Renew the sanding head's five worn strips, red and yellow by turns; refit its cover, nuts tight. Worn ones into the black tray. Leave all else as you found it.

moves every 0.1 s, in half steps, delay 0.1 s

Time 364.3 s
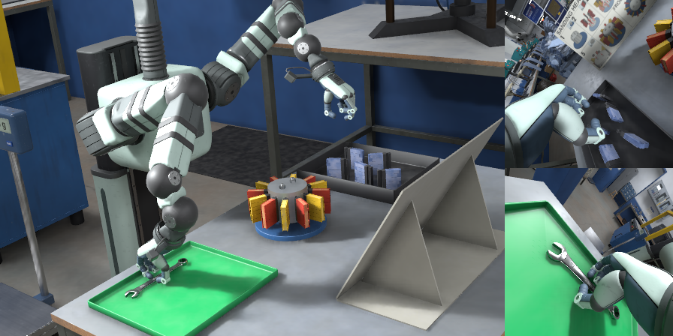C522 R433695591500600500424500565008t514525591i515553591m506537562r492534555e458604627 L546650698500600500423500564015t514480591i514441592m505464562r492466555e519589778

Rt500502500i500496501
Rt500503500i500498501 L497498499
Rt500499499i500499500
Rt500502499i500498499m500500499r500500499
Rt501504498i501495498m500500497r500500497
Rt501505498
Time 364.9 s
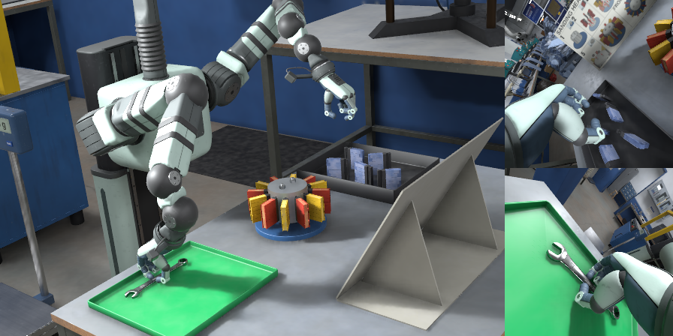C522 R433695591500600500424501565005t514526590i515549591m506537562r492534555e458604627 L546650698500600500423500564015t514480591i514441592m505464562r492466555e519589778

Rt501506498i501495498m500500497r500500498
R498504501500498500500i501495498m500500497r500500498
Rr500500498e506512501
Rm500500497r500500498
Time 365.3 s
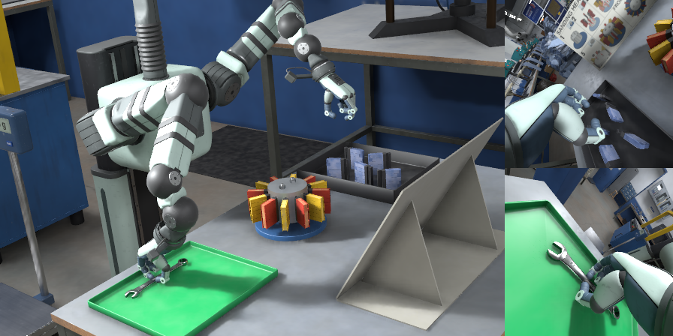C522 R433695591500600500424500564003t515527590i516548590m506537558r492534552e458604627 L546650698500600500423500564015t514480591i514441592m505464562r492466555e519589778

Rr500500498
hold
Rm500500498r500500498
hold
hold
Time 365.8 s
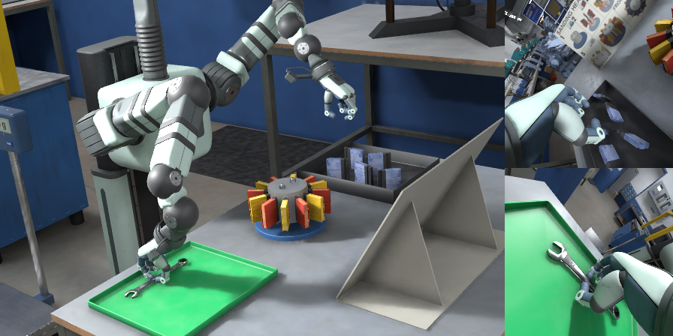C522 R433695591500600500423500564003t515527590i516548590m506537554r492534549e459605627 L546650698500600500423500564015t514480591i514441592m505464562r492466555e519589778

Rm500501499r500501499
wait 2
R497496499
R497488499r500501499
R496478498
R492470491
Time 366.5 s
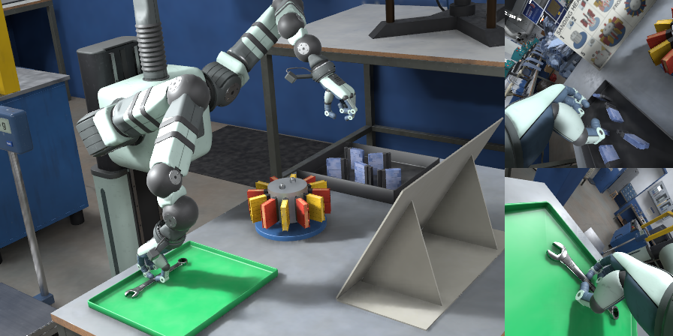C522 R433694591500600500423500564003t515527590i516548591m506538553r492535547e458604628 L546650697500600500423500564015t514480591i514441592m505464562r492466555e519589778

R479476471497500502500
R464490452495500503500
R458498442495500503500t500504498i500497499m500499501r500500501
R460500440495500503500
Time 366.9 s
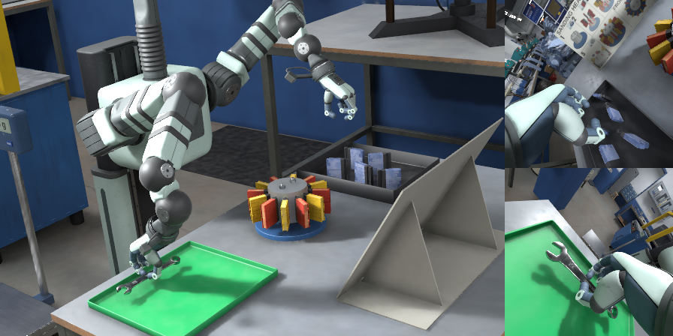C522 R429689585499600498423501564003t515527590i516548590m506538553r492536547e456604625 L546650698500600500423500564015t514480591i514441592m505464562r492466555e519589778

R464506447495500503500m500499502r500499502
R469512458495500503500
R483514477
R494512494e501522490
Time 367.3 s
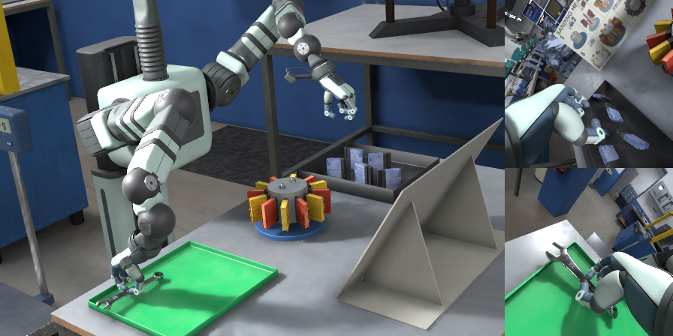C522 R421691573496600495423501564002t515527590i515548591m506537555r492535549e452609617 L546650697500600500423500564015t514480591i514441592m505464562r492466555e519589778

R498506501
Ri501496499m500500501r500500501
Rt501505498i501495498
Rt501506498i501494498m500501499r500501499
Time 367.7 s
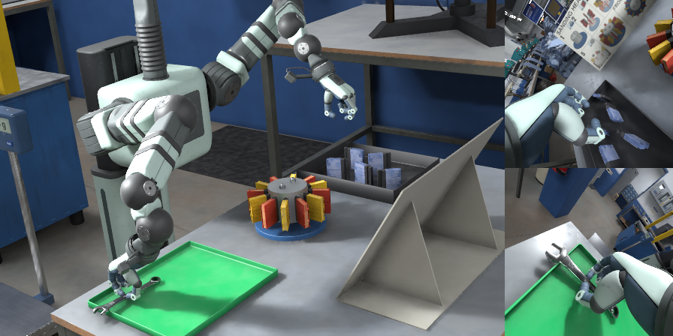C522 R421692572496600494423501564002t515527590i515548591m506537555r492535549e452612616 L546650698500600500423500564015t514480591i514441592m505464562r492466555e519589778

Rt500505499i500495498
Rt500502499i500498499m500500499r500500499
Rt500499500i500501500m500499501r500499501
hold
Rt500499500i500501500
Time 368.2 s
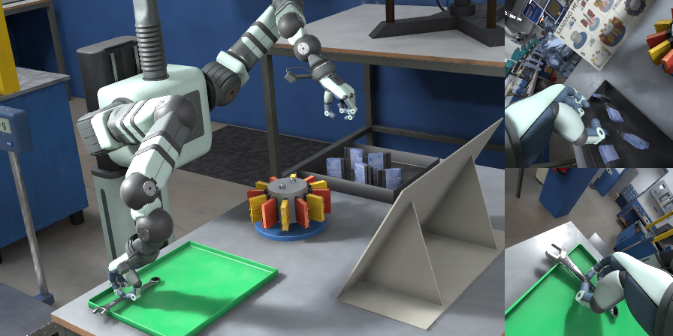C522 R421692572496600494423501564003t515527590i515549592m506537555r492535549e452612616 L546650697500600500423500564015t514480591i514441592m505464562r492466555e519589778

R498504501t500498500i500501500
R498508501t500496501i500503500
Rt500494501i500507500m500500502r500500502
Rt499496501i499506500m500500504r500499504
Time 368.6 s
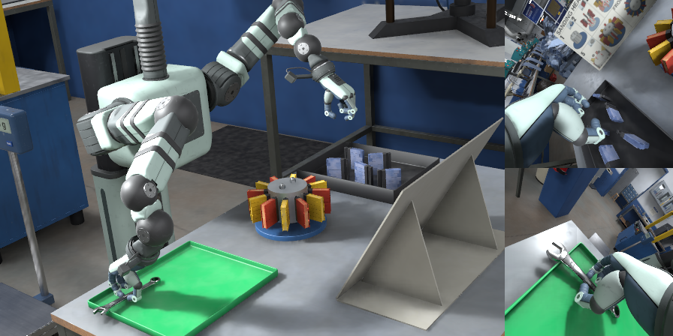C522 R421694572496600494423501564007t515524590i515551592m506537555r492535549e452612615 L546650697500600500423500564015t514480591i514441592m505464562r492466555e519589778

Rt500499500m500500505r500499504
Rt500502500m500500504r500499503
Rr500500502
Rm500500502
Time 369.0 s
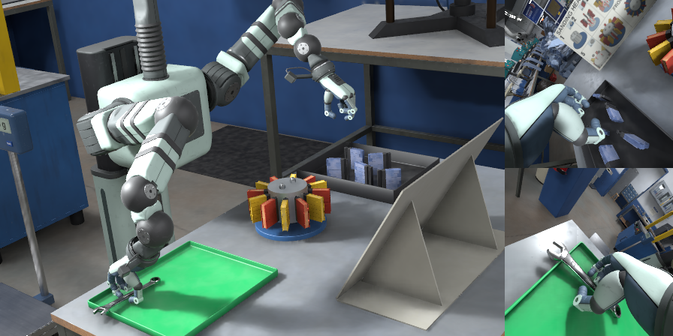C522 R421694572496600494423501564012t514522591i514557592m506536561r492534554e452613615 L546650697500600500423500564015t514480591i514441592m505464562r492466555e519589778

Rr500500501
hold
Rt500501500i500498500
R498498501t500504500i500495500
R497496499
Ri501495500
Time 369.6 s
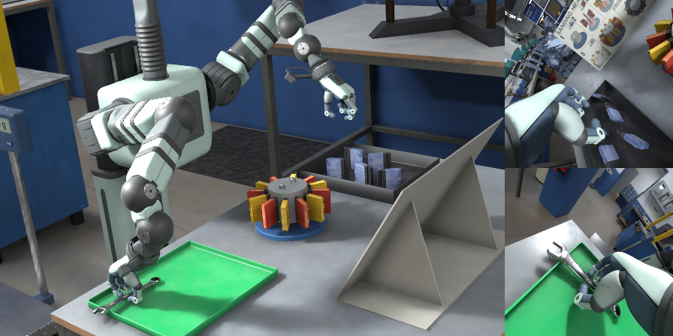C522 R421694572496600494423501564008t514525591i515554592m506536562r492534555e452613615 L546650697500600500423500564015t514480591i514441592m505464562r492466555e519589778

Rt500502500i501495500
Rt500502500i501495500
Rt500499499i500498499
Rt501504497i501495496m500500498r500500499
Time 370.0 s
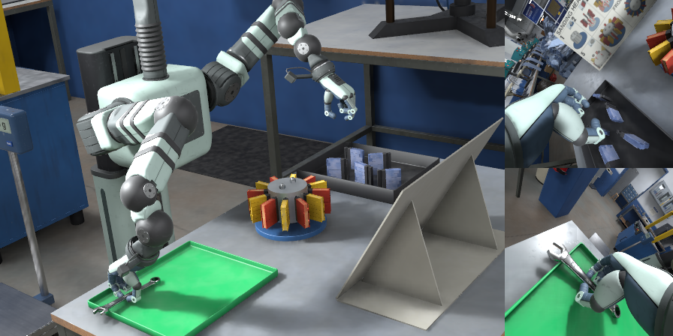C522 R420693572496600494423501564004t514526591i515550593m506536562r492534555e452612615 L546650697500600500423500564015t514480591i514441592m505464562r492466555e519589778

Rt501509495i501491494m500500497r500500497
Rt501510495
Rt501511495i502490495m500500497
R498498501r500500498
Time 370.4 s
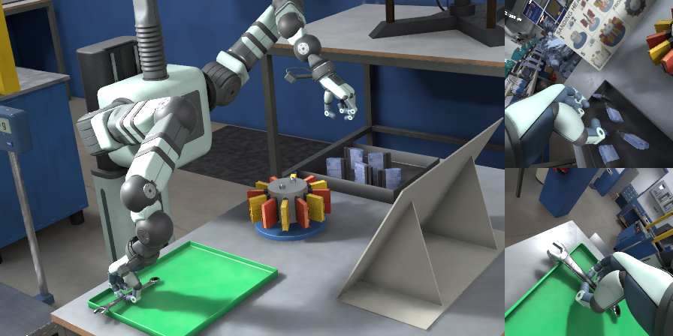C522 R420693572496600494423501564002t514527589i515548591m506536560r492534552e452612615 L546650697500600500423500564015t514480591i514441592m505464562r492466555e519589778

Rm500500497r500500498
Rr500500498
hold
Rm500500497r500500498
R498490501
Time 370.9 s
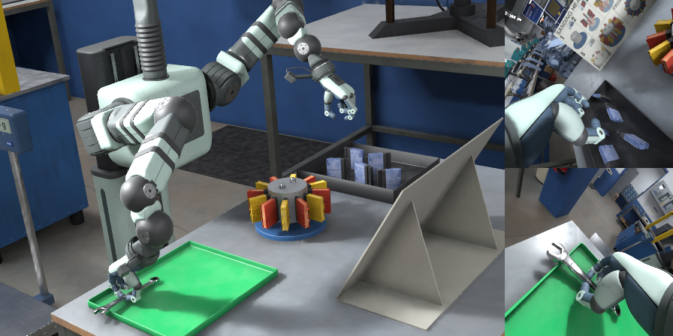C522 R420693572496600494423501564002t514528590i515548591m506536556r492534550e452612615 L546650697500600500423500564015t514480591i514441592m505464562r492466555e519589778

R498484501
R499480503m500501499r500501499
R499482503
R498488501
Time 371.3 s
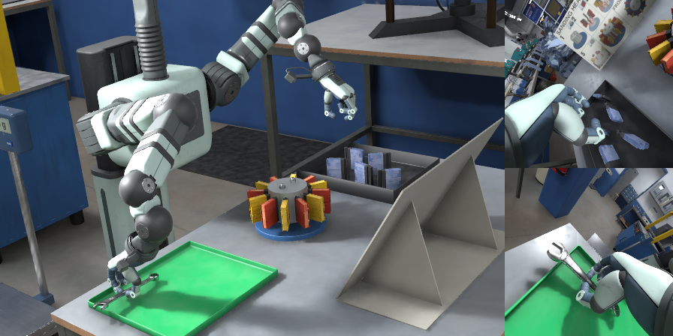C522 R421690572496600494423501564002t514528590i515548591m506537553r492534548e452611616 L546650697500600500423500564015t514480591i514441592m505464562r492466555e519589778

hold
Rm500501499r500501499
hold
hold
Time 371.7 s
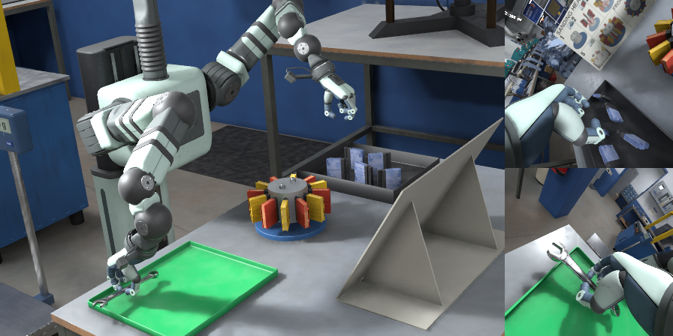C522 R421689572496600494423501564003t514528590i515548591m506538553r492535547e452610616 L546650697500600500423500564015t514480591i514441592m505464562r492466555e519589778

R498486501
R497472502
R498448504
R499428503
